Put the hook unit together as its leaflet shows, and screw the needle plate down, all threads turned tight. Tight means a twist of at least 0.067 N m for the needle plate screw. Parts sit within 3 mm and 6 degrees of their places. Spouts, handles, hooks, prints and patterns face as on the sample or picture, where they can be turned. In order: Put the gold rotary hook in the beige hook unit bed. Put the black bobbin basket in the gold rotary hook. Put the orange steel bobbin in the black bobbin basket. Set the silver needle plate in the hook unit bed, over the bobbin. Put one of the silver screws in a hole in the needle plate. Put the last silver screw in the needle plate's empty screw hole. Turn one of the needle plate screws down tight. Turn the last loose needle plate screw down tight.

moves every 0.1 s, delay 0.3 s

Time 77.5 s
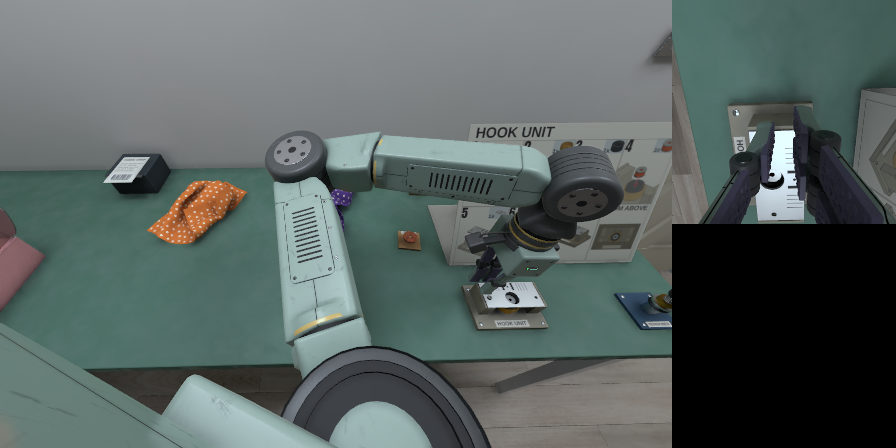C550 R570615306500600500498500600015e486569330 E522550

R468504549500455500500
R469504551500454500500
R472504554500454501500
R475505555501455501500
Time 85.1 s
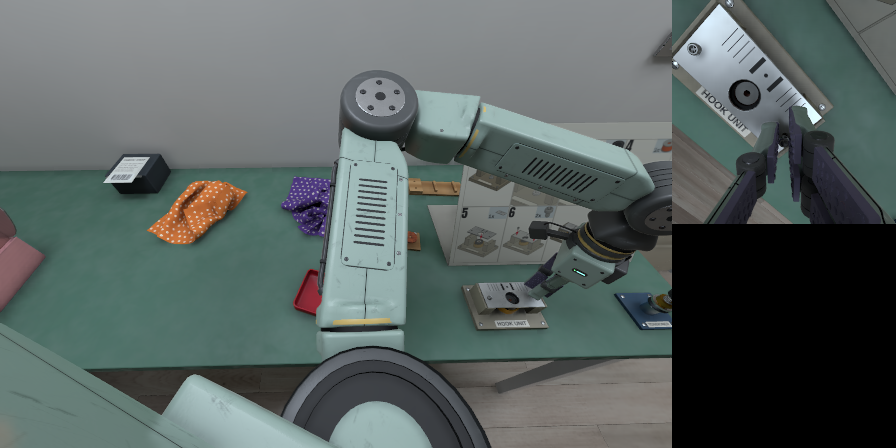C550 R598620303500600500567500575007e512547327 E522550

R500503500
R500503500
hold
hold
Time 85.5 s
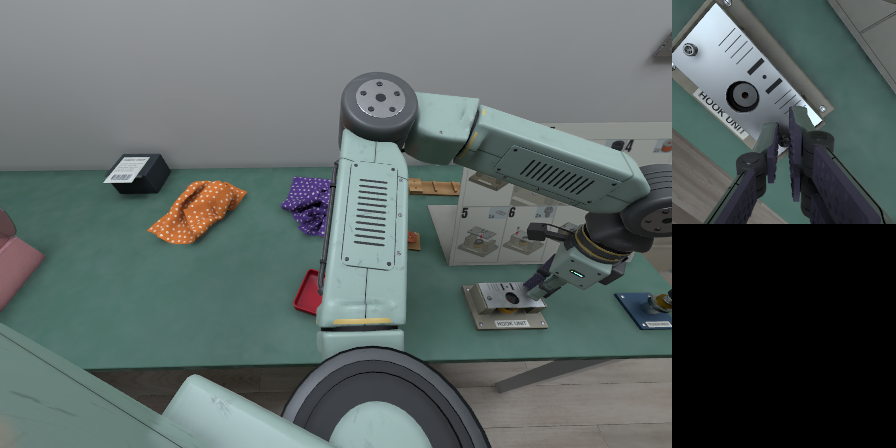C550 R598621303500600500567500575008e512547327 E522550

R502501501500524500500
R503501502500549500500
R504501502500560500500
R504501501500560500500
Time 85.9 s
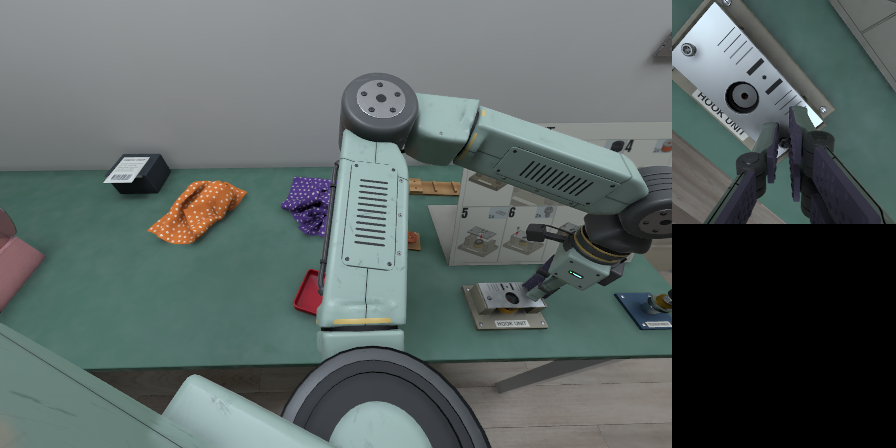C550 R598621303500600500569500573008e512548327 E522550

R504501500500560500500
R504501499500560500500e505517504
R504501499500560500500e505518504
R504501498500560500500
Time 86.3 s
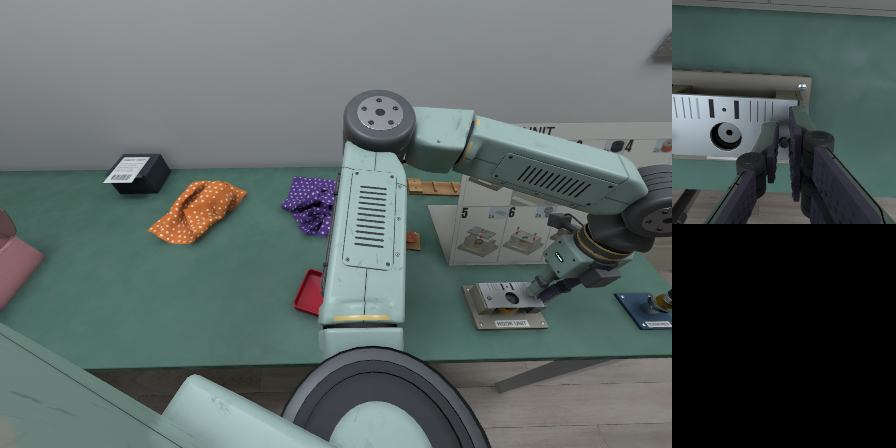C550 R600621303500600500600500495008e513553329 E522550

R503501497500559500500
R502501497499559500500
R501501496499560500500
R501501496500560500500
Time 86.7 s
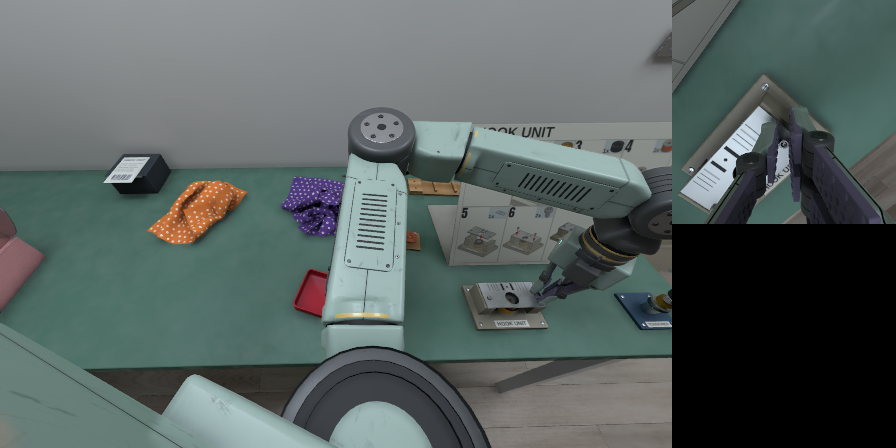C550 R602622302500600501560501420008e516560330 E522550

R500501496500560500500
R499501496500559500500
R498500497500559500500e499512502
R497500497500561500500
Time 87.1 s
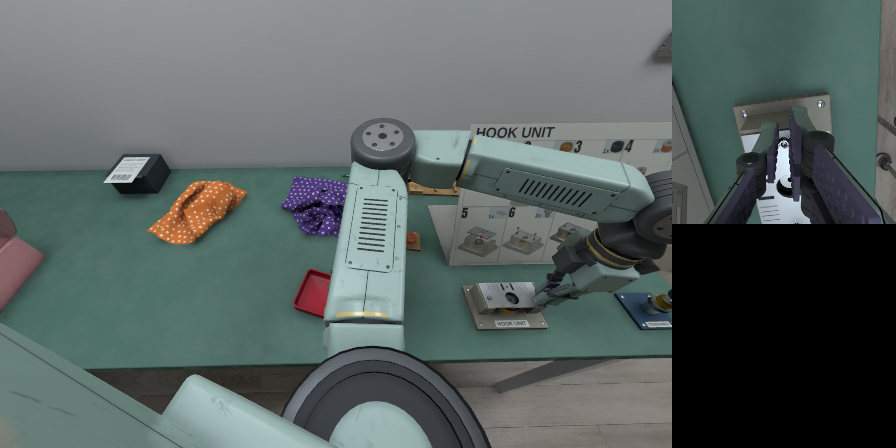C550 R602622301500600500476500403008e517564331 E522550

R496500498500560500500
R496500499499559500500
R496500500500560500500
R496500501500560500500
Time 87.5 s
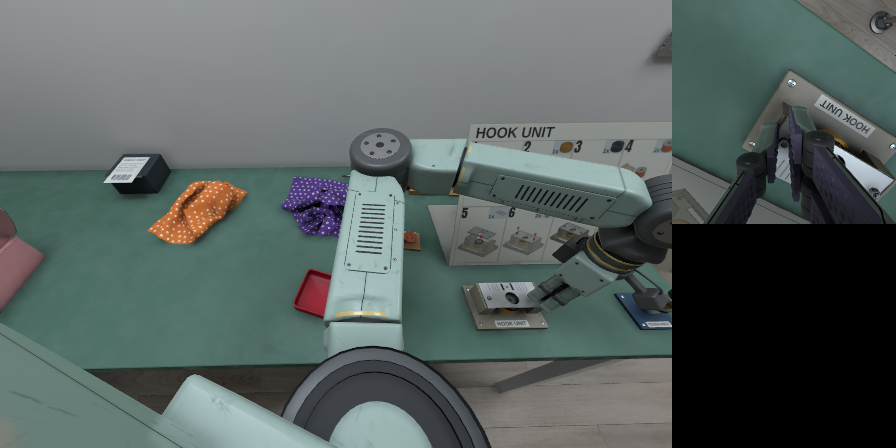C550 R601622299500600501411500455008e517569332 E522550

R496500502500559500500
R497500502500560501500e499510501
R497500503500560500500
R498500504500560500500e495492500
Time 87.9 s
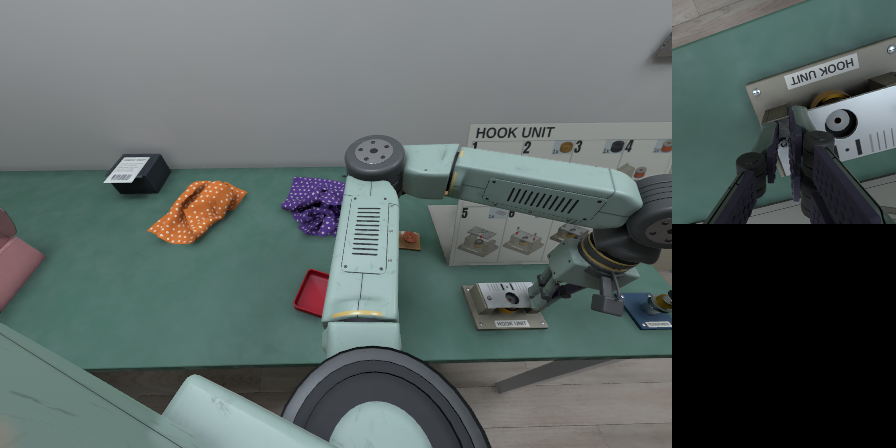C550 R599622299500600500408500540007e516572332 E522550

R499500504500560500500e495489500
R499500504501555500500
R500500503501535500500
R500500501500513500500
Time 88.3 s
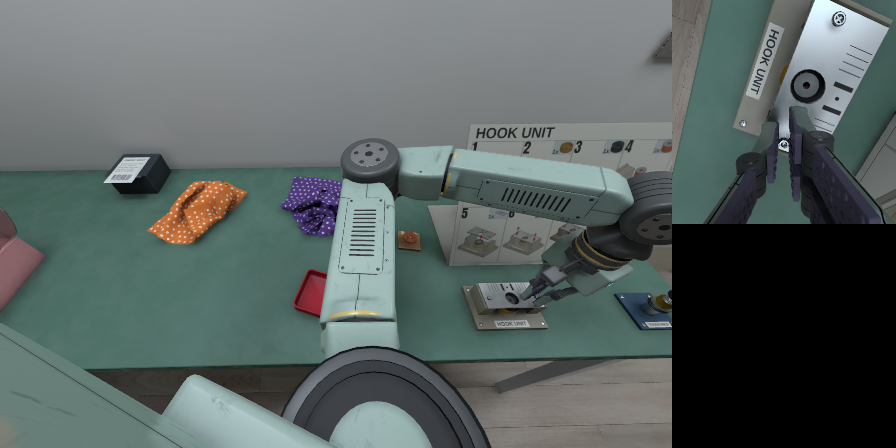C550 R598622301500600500472500596007e514574332 E522550

hold
R500500500500500500500
R500500500501500500506
R501500500501498500500
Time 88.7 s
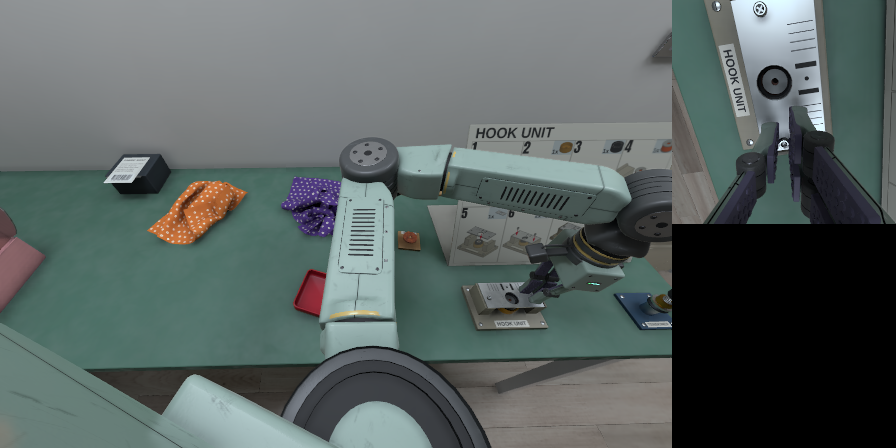C550 R598622301500600500514500599007e514573333 E522550

R502500499500492500500
R502500498500473500500
R501499497500453500500
R501499497500443500500
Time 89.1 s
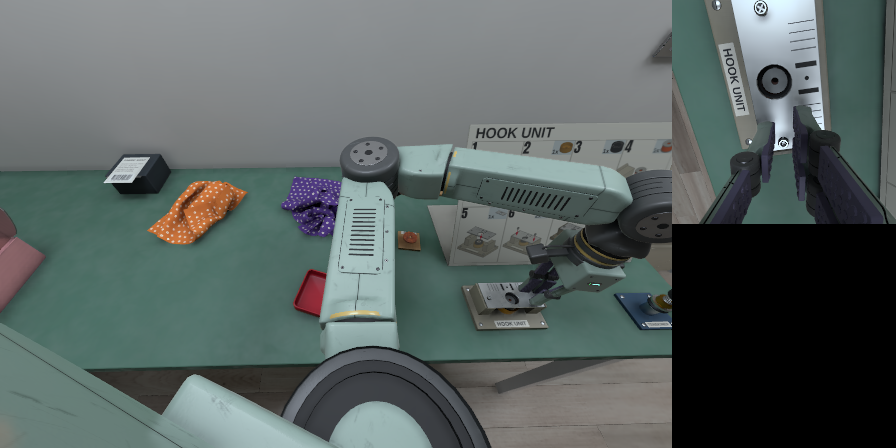C550 R598622301500600501512499599014e514573332 E522550

R501500497500441500500
R502500497500440500500
R503500498500441499500
R503500499500441499500
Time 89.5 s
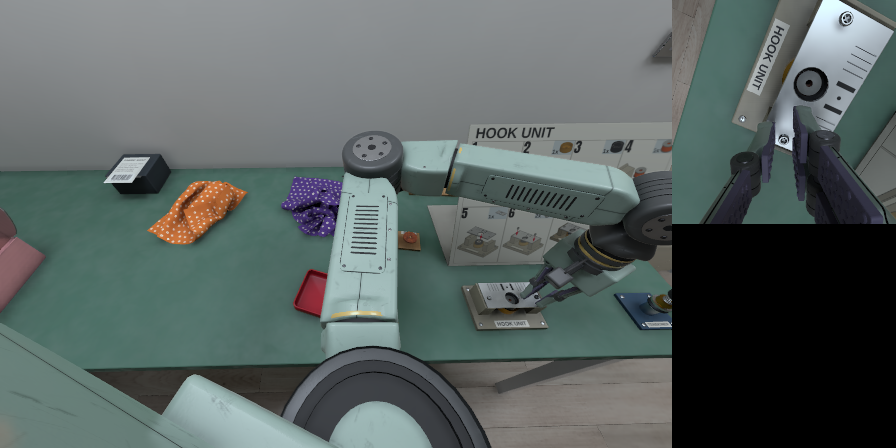C550 R599622300500600501447499585014e515570332 E522550

R503500500500440500500
R503500500500441500500
R503500501500440499500
R503500502500440499500e501492498
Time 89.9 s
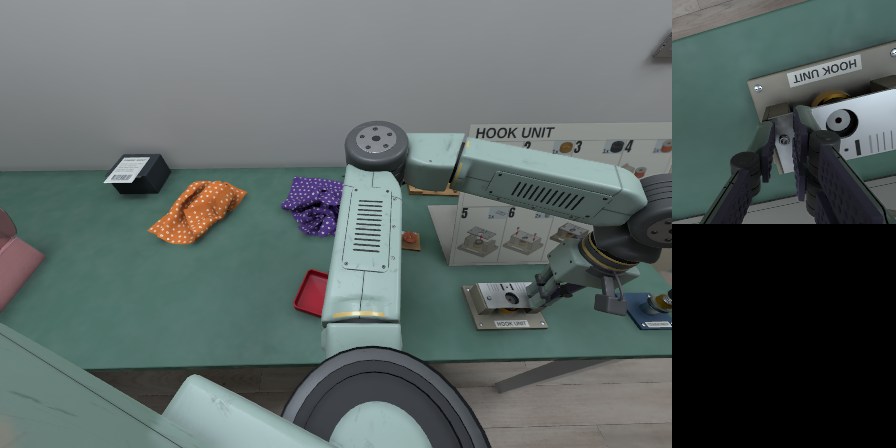C550 R600622300500600501401500514014e515566332 E522550

R503500503499440500500
R502500502499441500500
R501499503500442500500
R500499503501440500500
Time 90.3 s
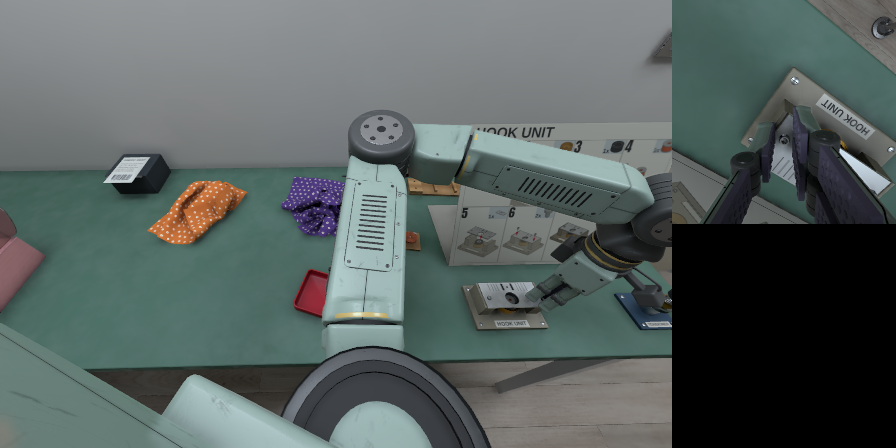C550 R601622300500600500426500432014e516561331 E522550

R500500503500440500500
R499500503500440500500
R499500504500441500500
R498500503500441500500e497489497
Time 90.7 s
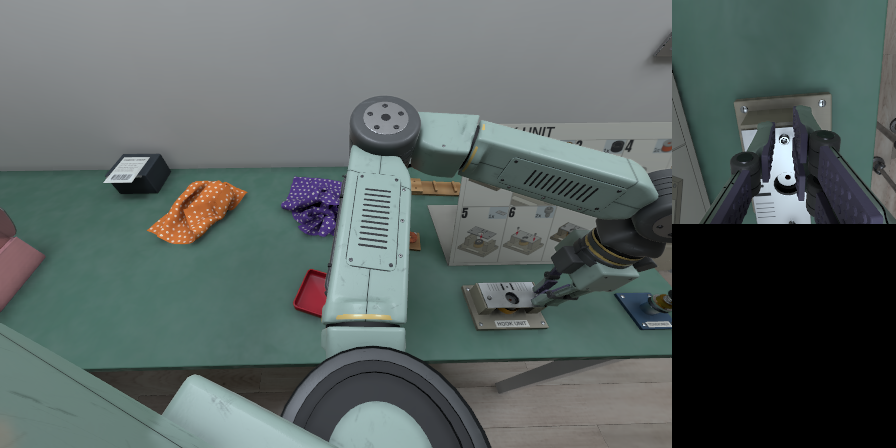C550 R601621301500600500504500400014e516556329 E522550

R497500502500441500500e496502501
R497500501500442500500e496502501
R497500501500441500500e497503501
R497500500501441500500e498502501
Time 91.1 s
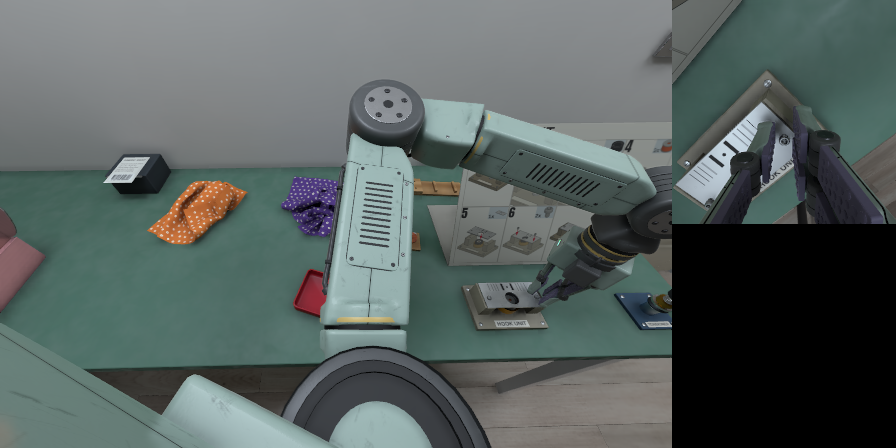C550 R601622303500600500579500439014e515550328 E522550

R497501499500440500500
R497502499500441500500
R497502498500445500500
R498500499500466500500
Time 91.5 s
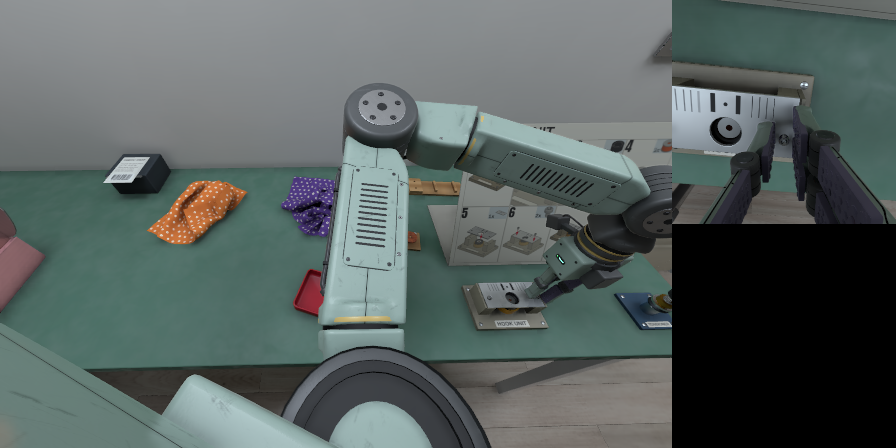C550 R600621303500600500598500521014e513551328 E522550

R499500500500487500500e499499500
hold
hold
R500500500500502500486
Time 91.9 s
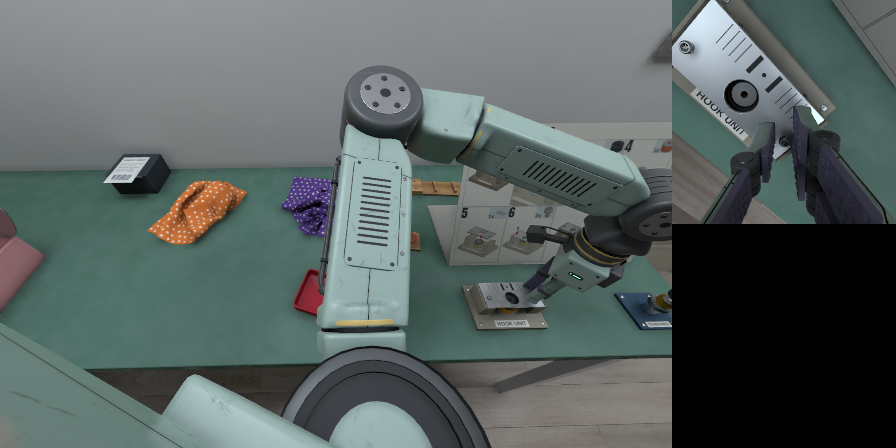C550 R598622302500600500566500575014e513545326 E522550

R501500500500508500500
R501500501500527500500
R502500502500548500500
R503500502500558500500
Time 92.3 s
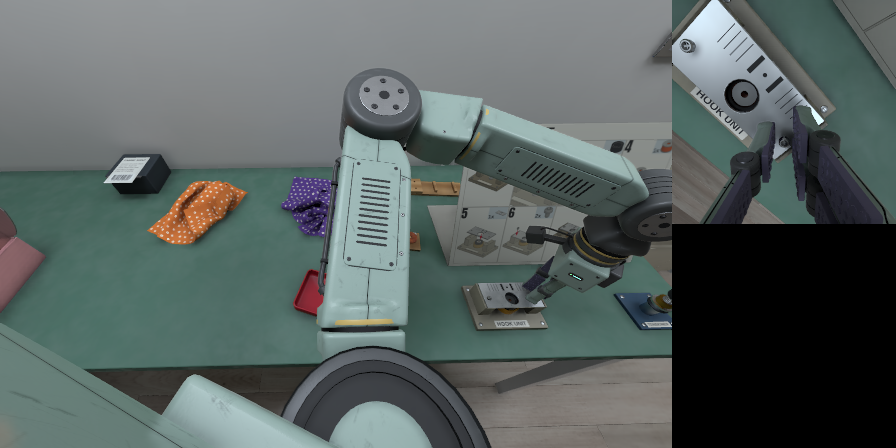C550 R598622302500600500567500574013e513546327 E522550

R503500501500560500500
R504500500500559500500
R504500500500560500500e505517504
R503500499500560500500e504517504
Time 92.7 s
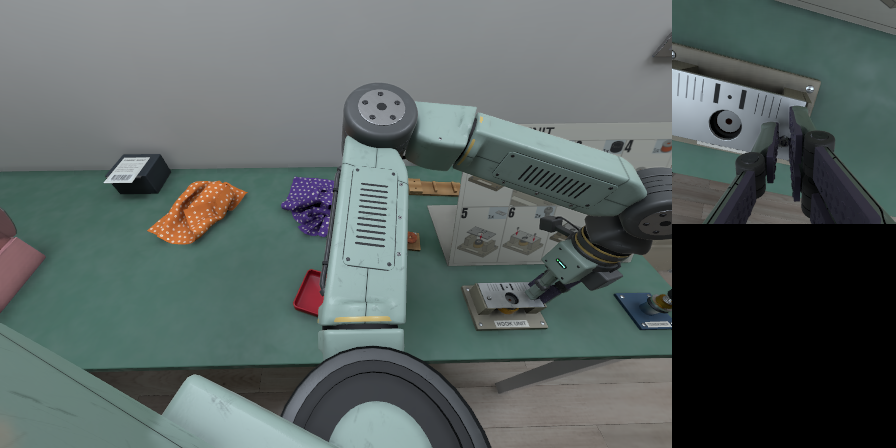C550 R600622303500600500599500516008e513551328 E522550

R503500498500560500500
R502500498500559500500
R502500497500560500500
R501500497500560500500
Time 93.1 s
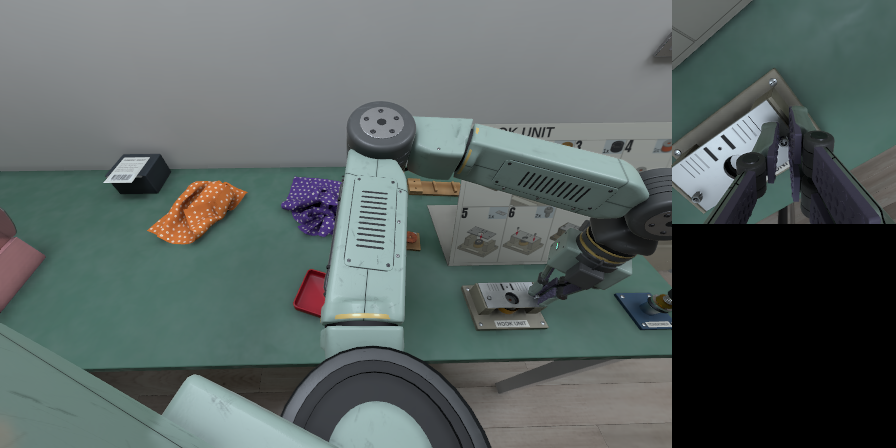C550 R601622302500600500575500434007e515558330 E522550

R501500497499559500500
R500500497499560500500
R499500497500560500500e500513502
R498500497500561500500
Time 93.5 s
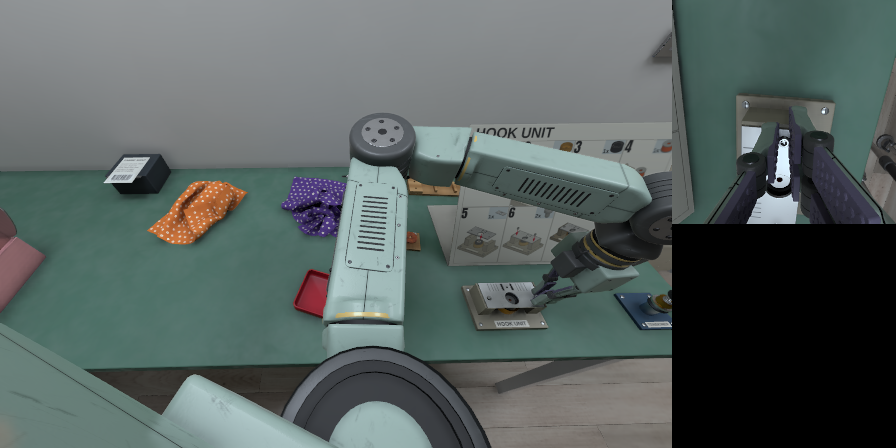C550 R601622301500600501498501400007e516562331 E522550

R498500498499560500500
R497500498500560500500
R497500499500559500500
R497499500500560501500
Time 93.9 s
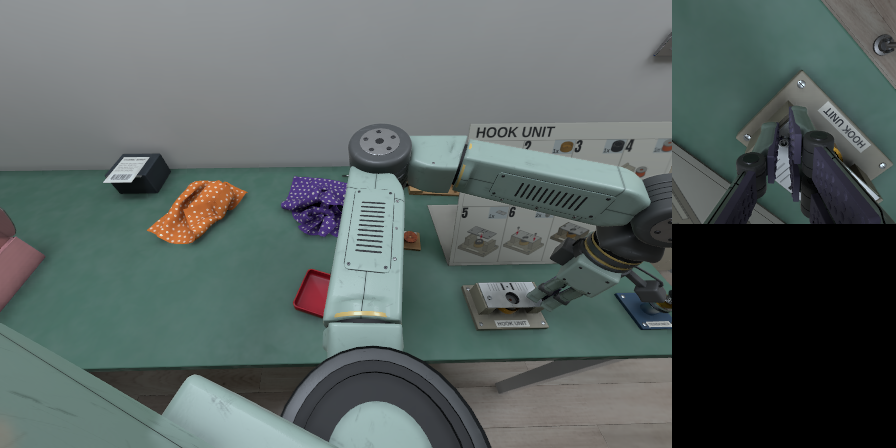C550 R601622300500600501421500438007e517567331 E522550

R497499500500558501500
R497499501500559500500
R497499502500559500500
R498499502500560500500e499511501
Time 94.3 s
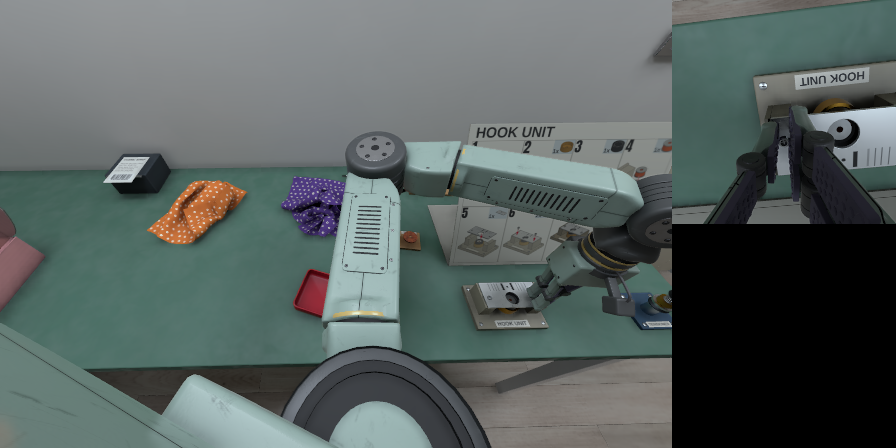C550 R599622299500600500402500520007e516570332 E522550

R498499503500559500500
R499499503501559500500
R499499503501556500500
R500499502500536500500
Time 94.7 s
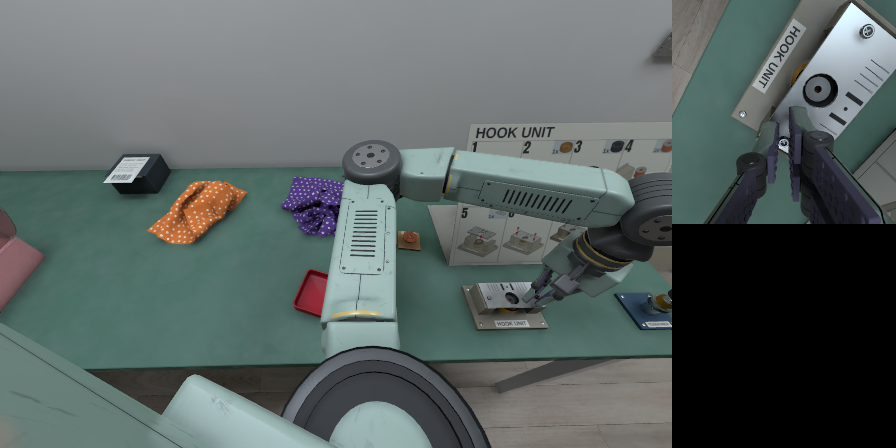C550 R598622300500600500452500588007e515575332 E522550

R500499501500514500500
hold
hold
hold
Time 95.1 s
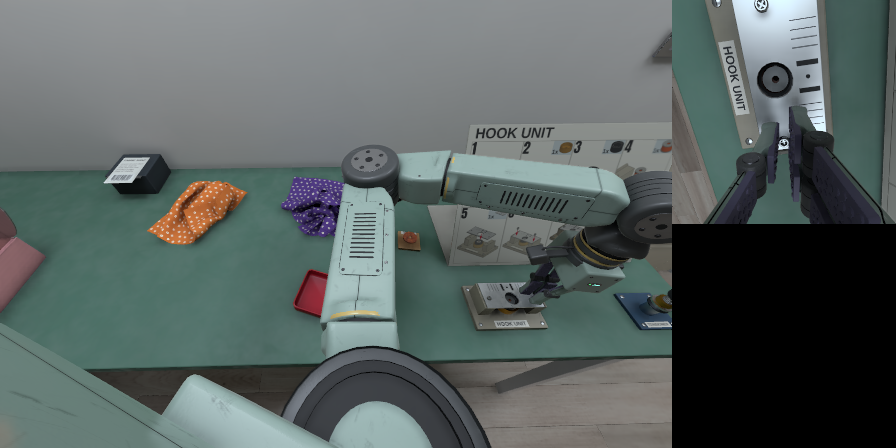C550 R598622301500600500515500599007e515577333 E522550

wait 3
R500498500500498500510
R500498500500493500507
R500498498500473500500
R501499497500453500500
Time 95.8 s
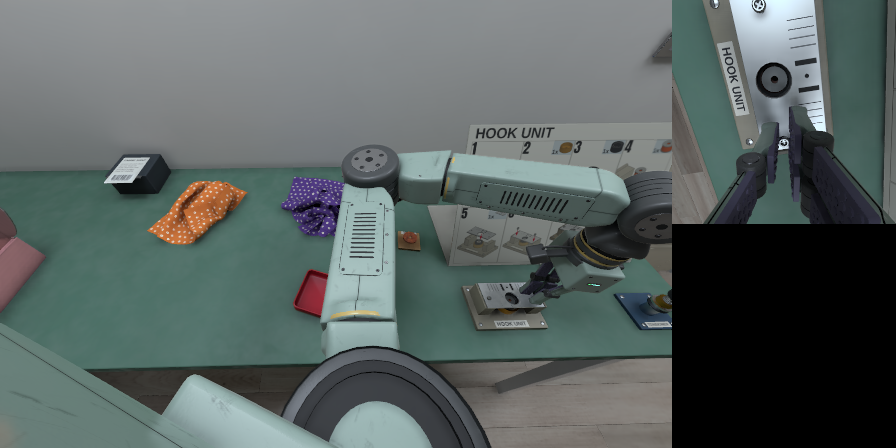C550 R598622301500600500515500599007e515577333 E522550

R501500497500443500500
R501500497500441500500e503496499
R502500497500441500500
R503500498500441500500
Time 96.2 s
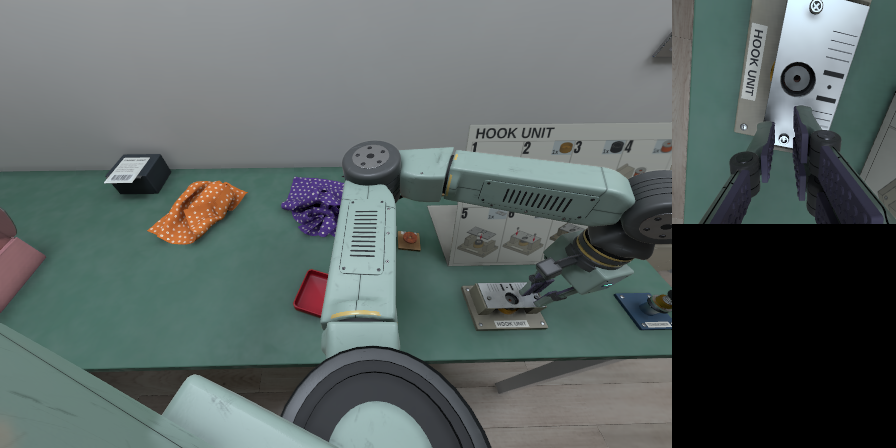C550 R598622301500600500467500594014e515575332 E522550

R503500499500441500500
R503500500500439500500
R503500500500439499500
R503500501500442499500e501493499
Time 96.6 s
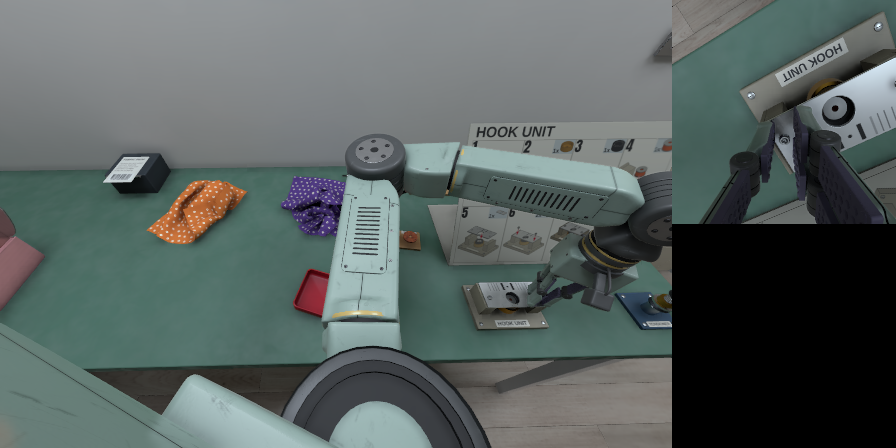C550 R599621300500600500407500536014e516571332 E522550

R503499502500442500500
R503500502500441500500
R502500502500440500500
R501500503500440500500
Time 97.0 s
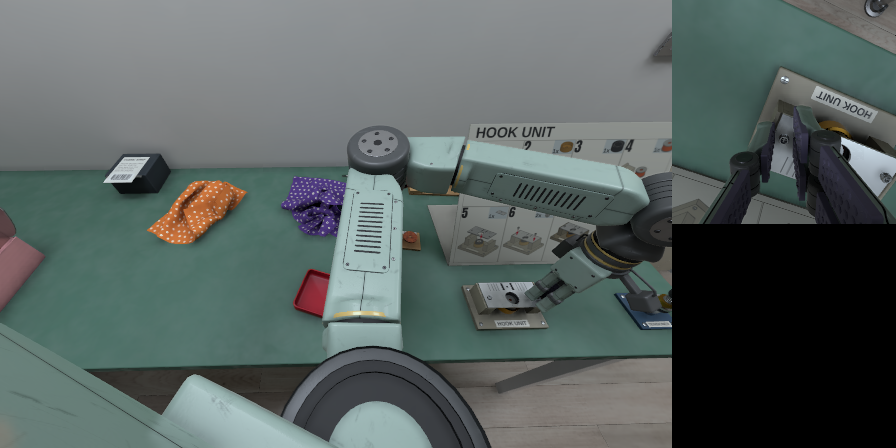C550 R601621300500600500413500451014e516568332 E522550

R501500503500441500500e498492499
R500500504500441500500
R499500504500442499500
R498500503500440499500
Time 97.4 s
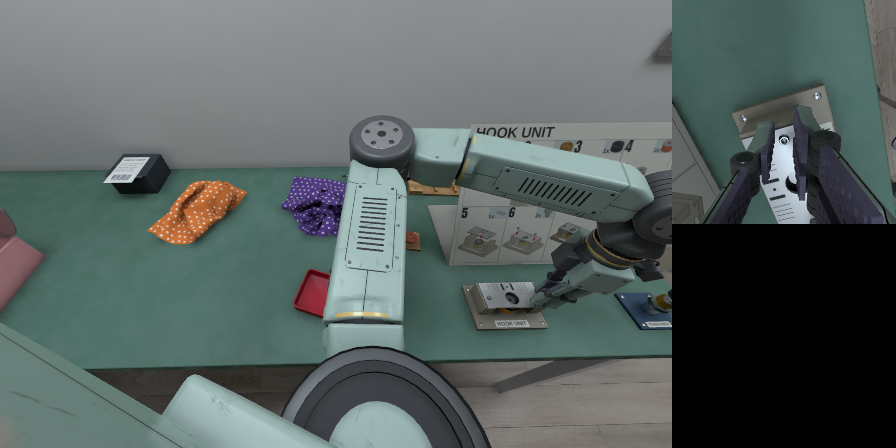C550 R601621301500600500482500402014e517563331 E522550

R498499502500441500500
R498500502500440500500e498488497
R497500502500440500500
R496500501500441500500
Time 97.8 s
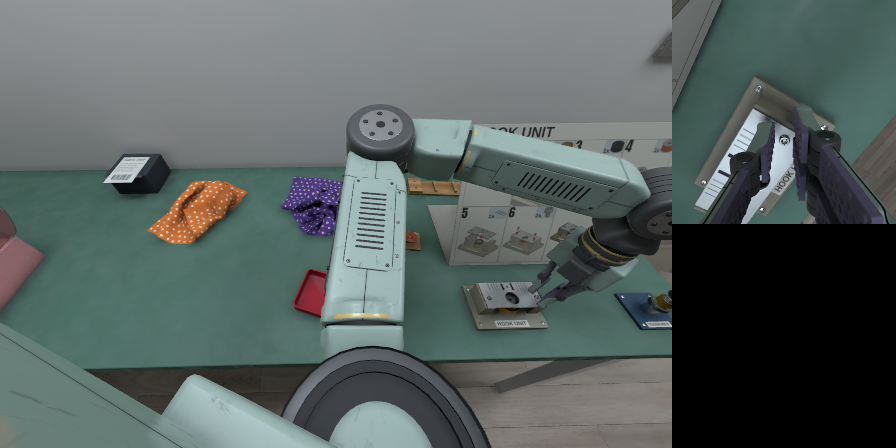C550 R601621302500600500563500423014e515559330 E522550

R497500500500440500500
R497501499500440500500
R497501499500441500500e498485495
R497501498500446500500
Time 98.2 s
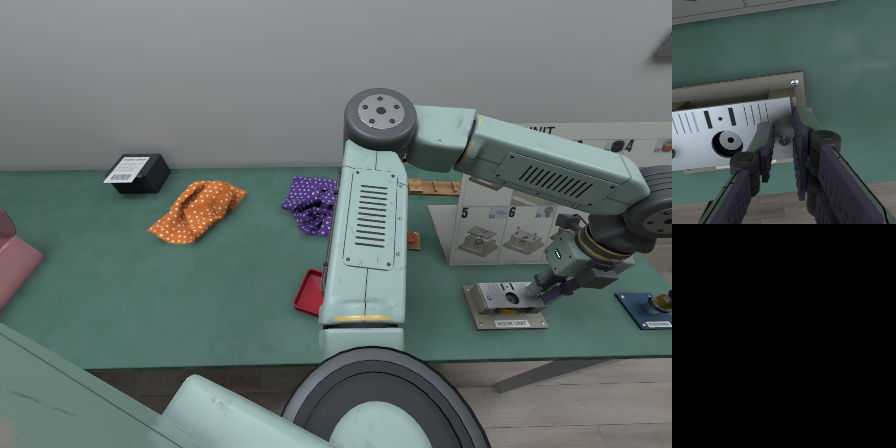C550 R600621303500600500600500499014e514553329 E522550

R498500499500464500500
hold
R500500500
hold
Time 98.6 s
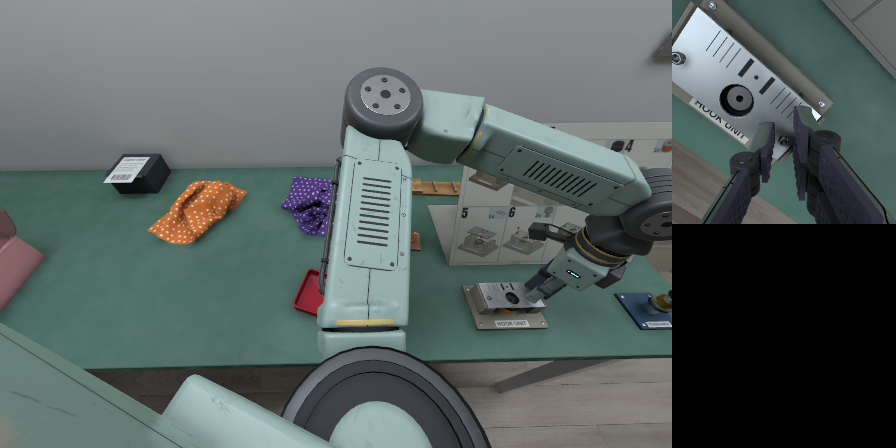C550 R599622302500600501569500572014e513546326 E522550

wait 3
R501501500
hold
R500500500
hold
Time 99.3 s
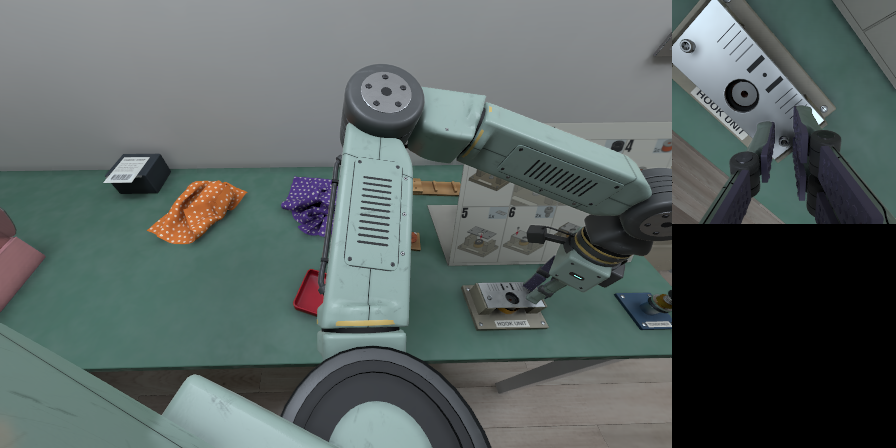C550 R599622302500600500566500575014e513545326 E522550

hold
R500500500500502500486
R500500500500507500500
R501500501500527500500
R502500501500547500500
R503500501500557500500e502520507
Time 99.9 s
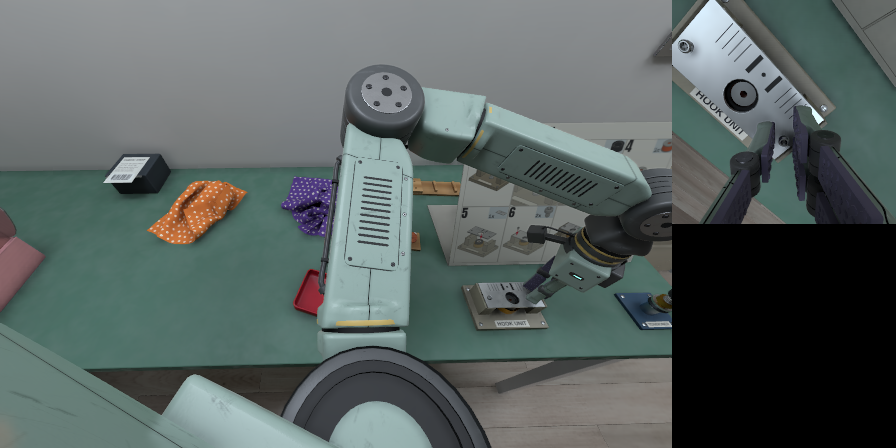C550 R599622302500600500568500574012e513545326 E522550

R503500500500560500500
R503500500500561500500
R503500499500558500500
R503500498500558500500
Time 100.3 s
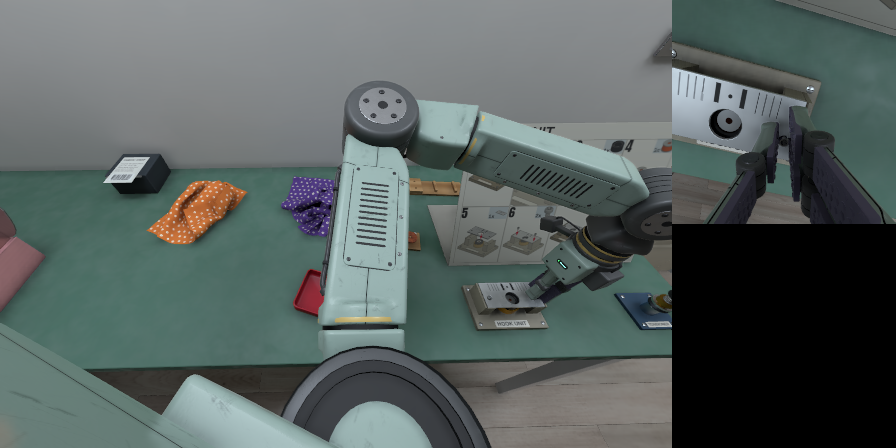C550 R600622303500600500599500515008e513550328 E522550

R503500498499559500500
R502500497499560500500
R501500497500559500500
R501500497500560500500
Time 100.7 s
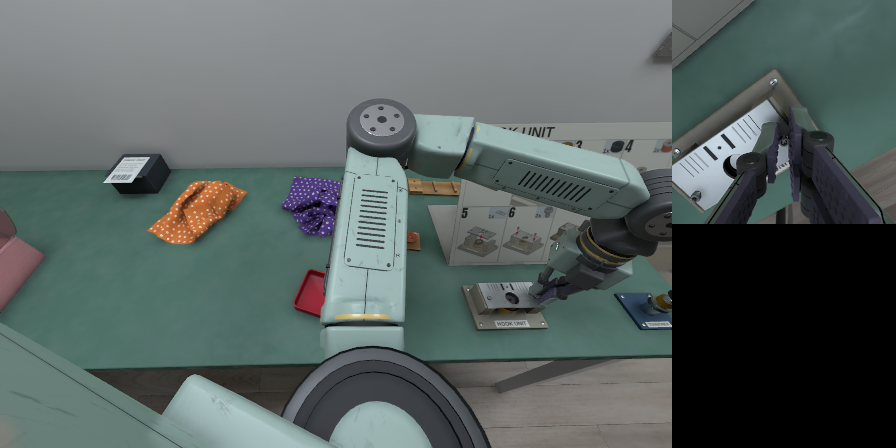C550 R601622302500600501575500434007e515557330 E522550

R500500497500559500500e503514502
R499500497500559500500
R499500497500560500500
R498500497500560500500
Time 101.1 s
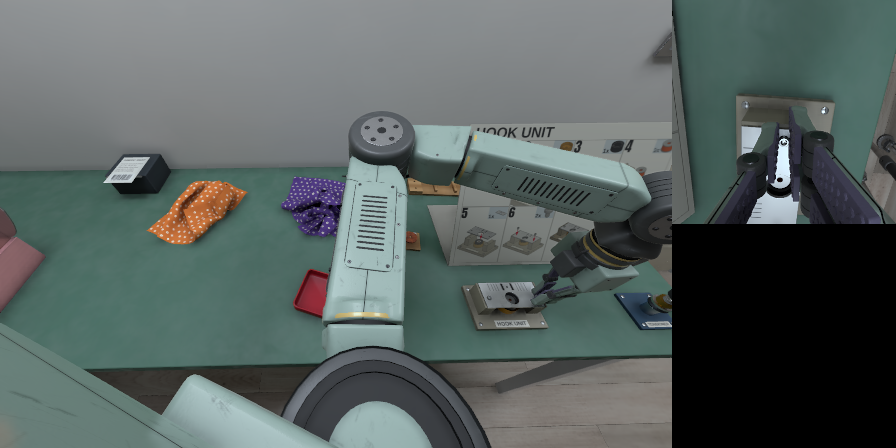C550 R601622301500600500498500400007e516562331 E522550

R498500498500560501500
R497500499500559501500
R497500499500560500500
R497500500500559500500
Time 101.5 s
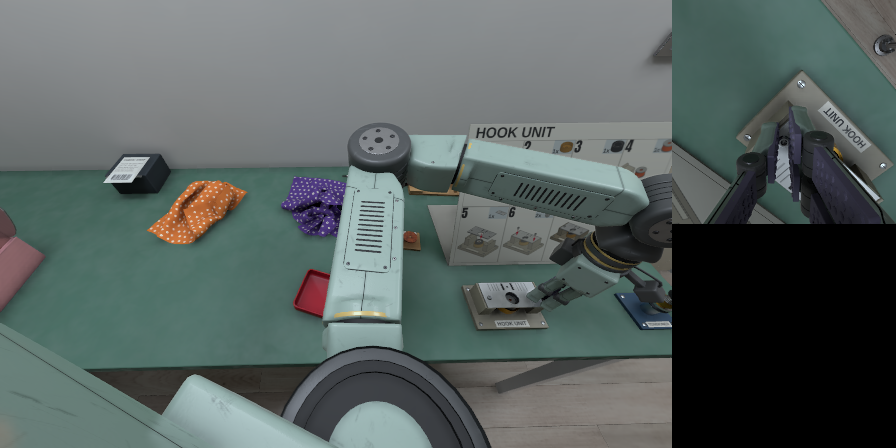C550 R601622300500600501422501437007e516566331 E522550

R497500501500559501500e500510501
R497500501500559501500
R497500502500559500500
R498500502500560500500
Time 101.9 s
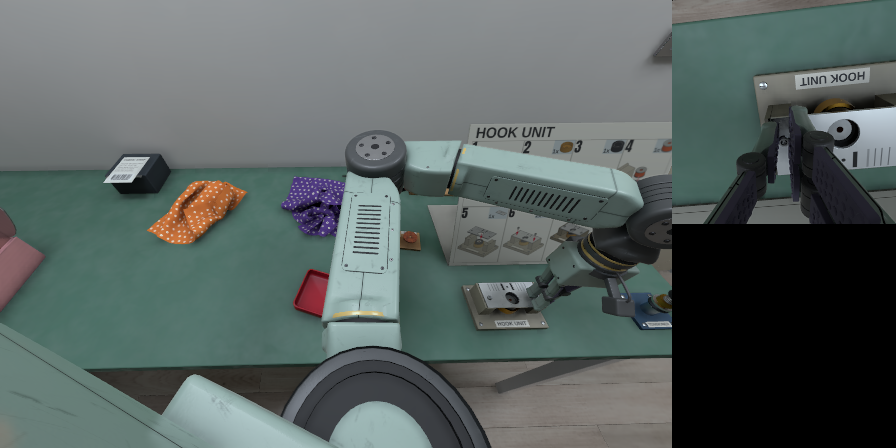C550 R600622299500600500402500520007e516570332 E522550

R498500503500560500500
R499500503500559500500
R500500503500555500500e501507500
R500500502500534500500
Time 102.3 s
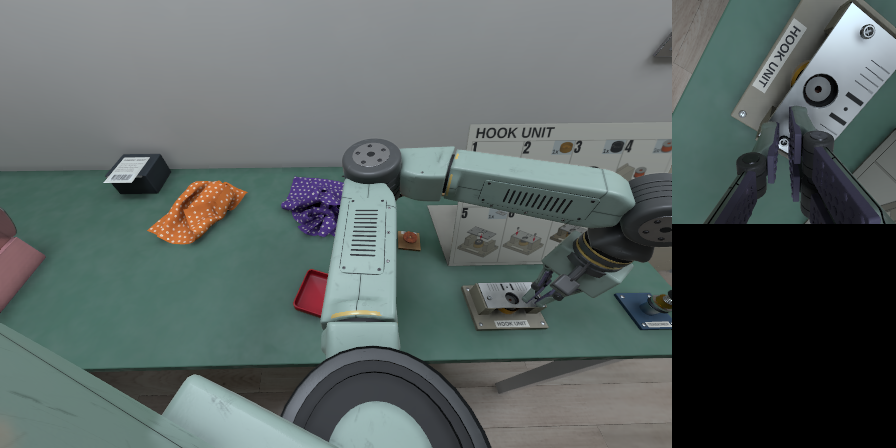C550 R598622300500600500452500588007e515574332 E522550

hold
R500500500501502500500
hold
R500500500500500500510
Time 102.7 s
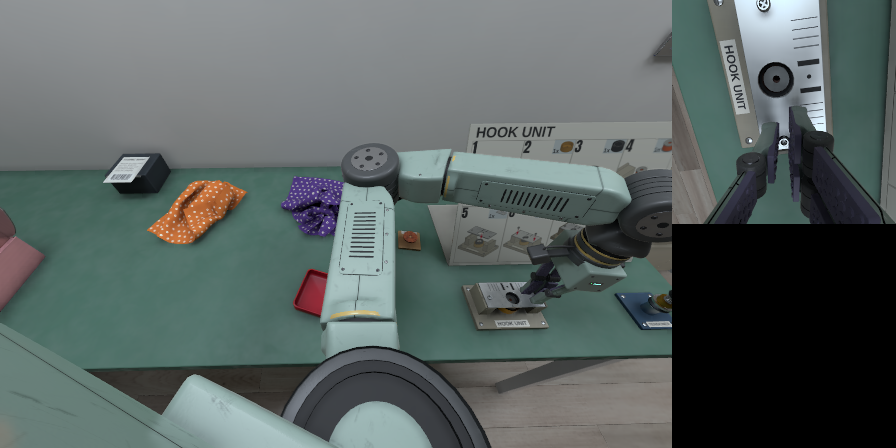C550 R598622301500600500513500599007e515576333 E522550

R500500500500498500507
R500500500500493500500
R500499498500473500500
R500498497500453500500
